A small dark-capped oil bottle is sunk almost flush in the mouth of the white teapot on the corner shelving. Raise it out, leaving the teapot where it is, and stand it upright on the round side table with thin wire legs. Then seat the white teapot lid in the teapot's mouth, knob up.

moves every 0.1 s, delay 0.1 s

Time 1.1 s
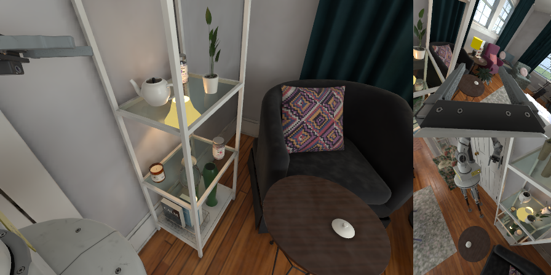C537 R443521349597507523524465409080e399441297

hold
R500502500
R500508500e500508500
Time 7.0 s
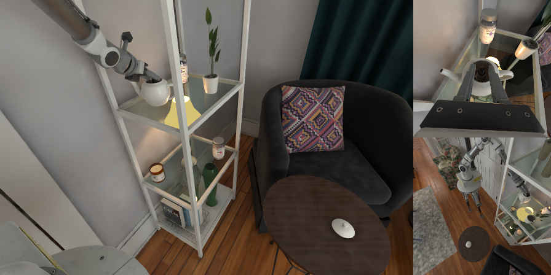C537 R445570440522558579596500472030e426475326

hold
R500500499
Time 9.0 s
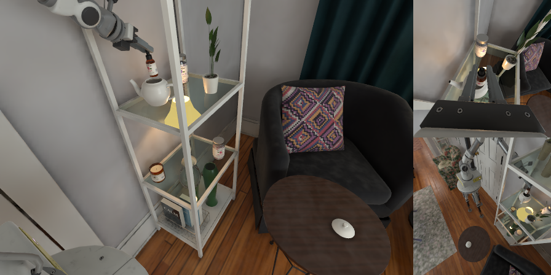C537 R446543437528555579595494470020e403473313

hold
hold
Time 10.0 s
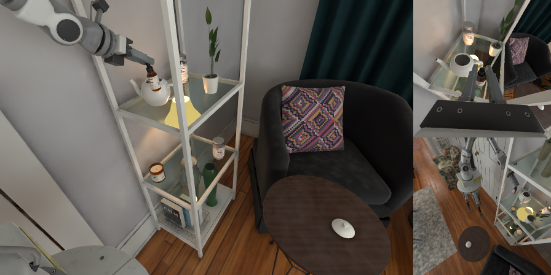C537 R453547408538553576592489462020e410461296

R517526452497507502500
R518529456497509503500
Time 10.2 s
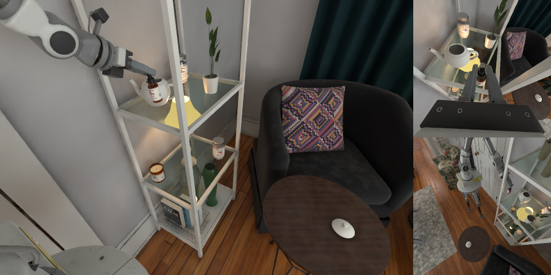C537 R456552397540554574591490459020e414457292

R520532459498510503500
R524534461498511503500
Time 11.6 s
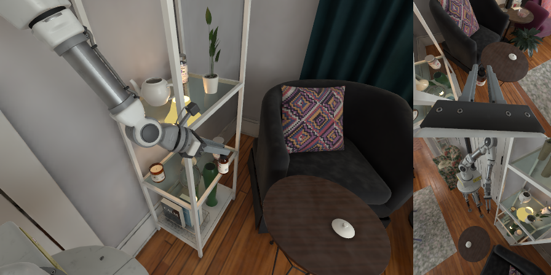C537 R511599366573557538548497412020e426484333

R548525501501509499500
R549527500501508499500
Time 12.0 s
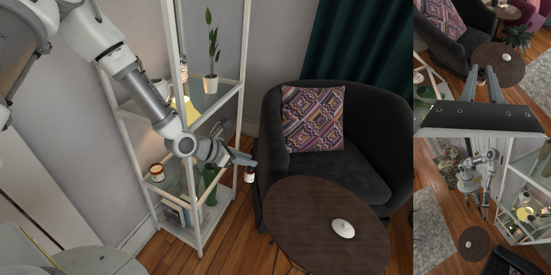C537 R532611365578555529535499406020e439499344

R547527499501506500500e532534512
R547528499500505501500
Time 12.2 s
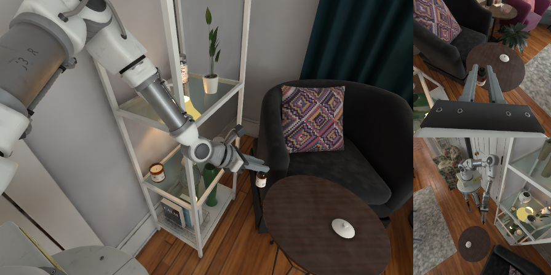C537 R542617364580554525530499405020e446507347

R546528498500505501500
R546528498500505501500
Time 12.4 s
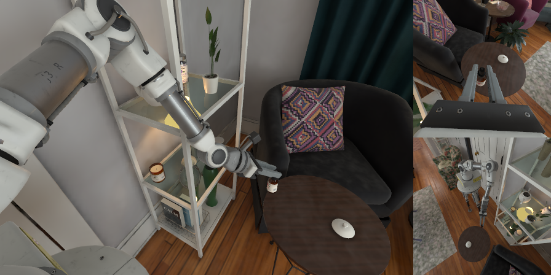C537 R553623364581555522527499404020e453514349

R546528498501504501500
R544527497501503501500
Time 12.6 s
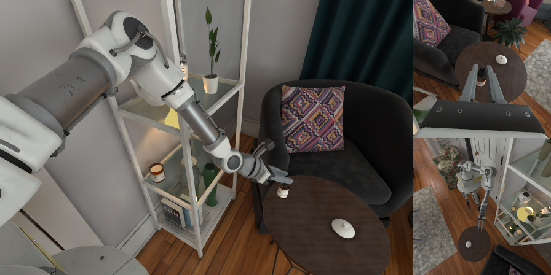C537 R563629363581556519523499403020e461521349

R540524497500502501500e531530495
R533519498500502501500e523526495
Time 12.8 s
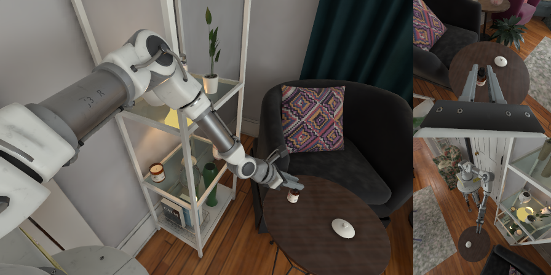C537 R572635362581556517521500402020e469528348

R522512499e516515495
R513507498e512508496
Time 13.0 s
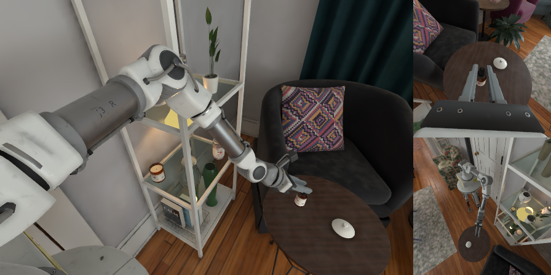C537 R579639361581557516519500402020e474534347

R506503499e506504498
Re500502500
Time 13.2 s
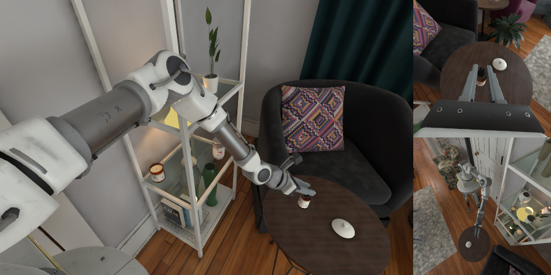C537 R581640360581557516519500402020e477536346

R501501500
R500500500
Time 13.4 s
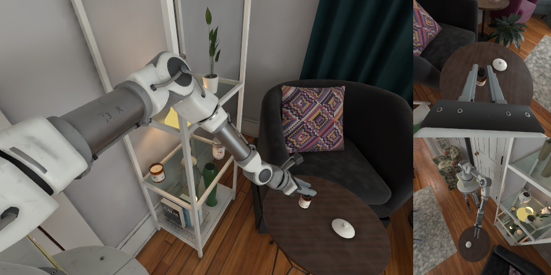C537 R581641361581557516519500402020e477537346

hold
hold
hold
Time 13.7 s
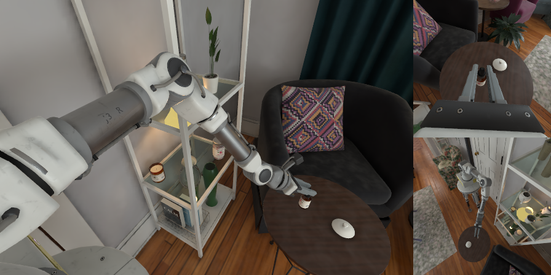C537 R581641360581557516519500402020e477537346

R500510500500500501500
R499520500
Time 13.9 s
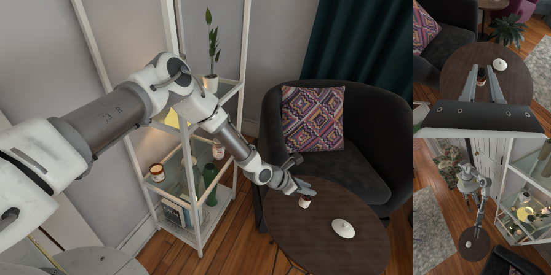C537 R581641361581557516520500402020e477537346

R499524499
R499522499
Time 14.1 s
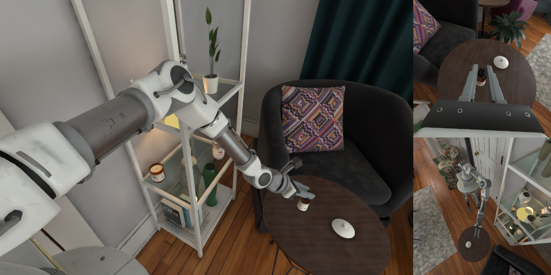C537 R581646361580558516519500402020e478540345

R500517500
R500511500
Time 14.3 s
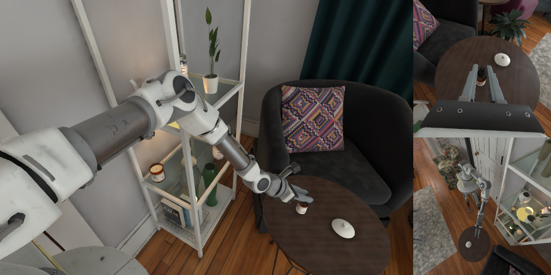C537 R581651360580557516519500402020e478545345

hold
hold
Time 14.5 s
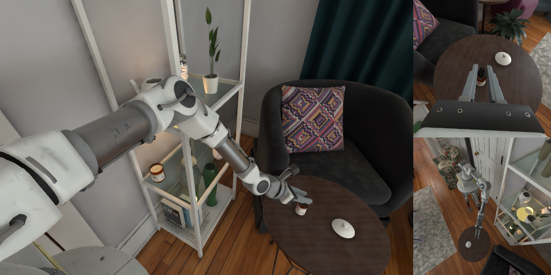C537 R581652361580557516520501402020e479547345

R500503500
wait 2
R500503500499500500514
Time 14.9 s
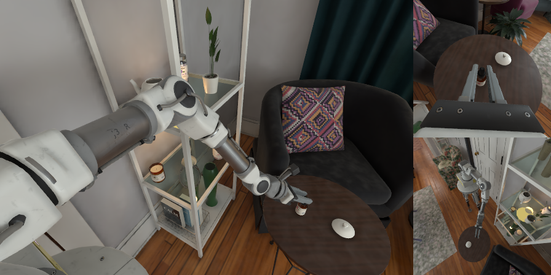C537 R581652361580557516519501402020e479547345

hold
hold
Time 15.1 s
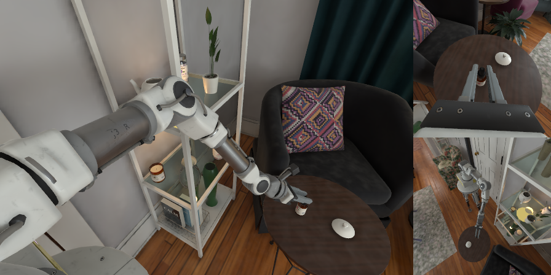C537 R581652361580557516520500402020e478547345

R500503499
hold
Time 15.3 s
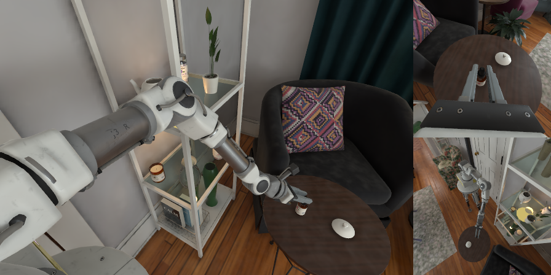C537 R581652361580557516520500402020e478548345

hold
hold
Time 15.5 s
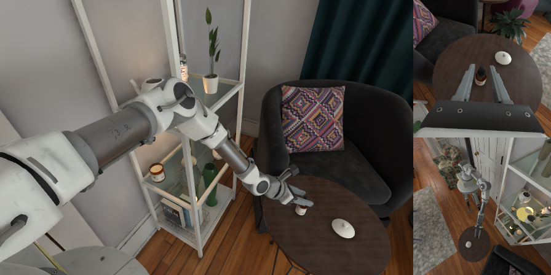C537 R581653360580557516519500402034e478548345

hold
R493491498501500500500
R486483496
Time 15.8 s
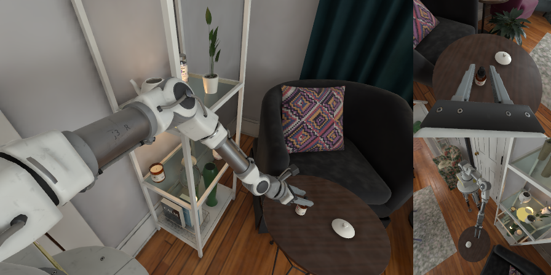C537 R581653360580557516519500402034e478548345

R488480494501502500500
R497483490501504500500e493484503
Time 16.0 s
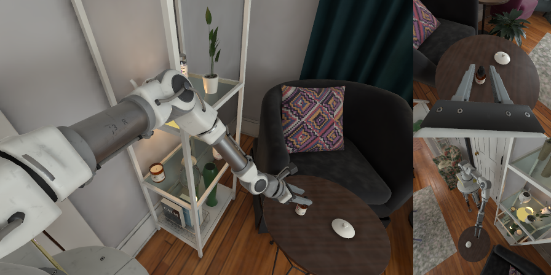C537 R578649360580557516520501402034e477543346

R511488484500505499500e501493499
R523494479500505499500e513501495
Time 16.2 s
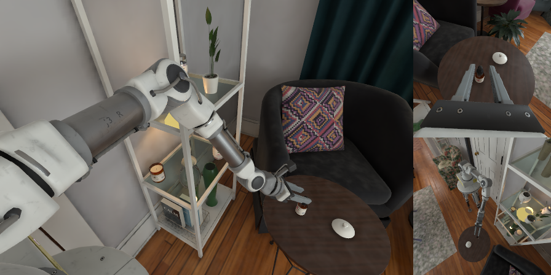C537 R577645358581557515517501401034e476539346

R531509476500504500500e524513490
R534521476500503501500e529523486
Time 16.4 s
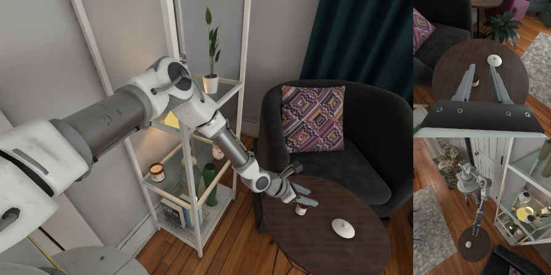C537 R582644353582556511513501401034e478539345

R530526479499501501500e529525484
R523523484499498500500e527519483
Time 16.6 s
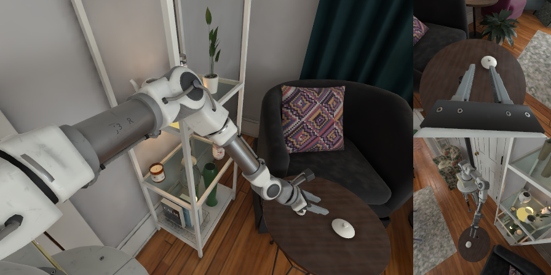C537 R589648348582557509511501401034e484544342

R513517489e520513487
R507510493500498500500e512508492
